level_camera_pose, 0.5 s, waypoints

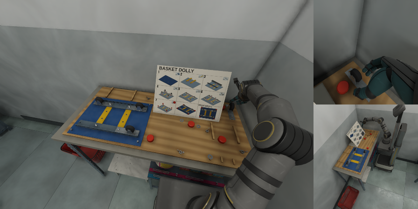R 473 501 521, -22 89 40, 98 20 10, 43, tips 12 11 105, 20 67 105, 5 67 105. Base. Head 11 45. Camera 1495, 0 71 71, 100 0 0
R618625380478589540598520510043t500500500i500500500m500500500 B500500500 E500500

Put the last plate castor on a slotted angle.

R625633387485585550597523492043t500499500
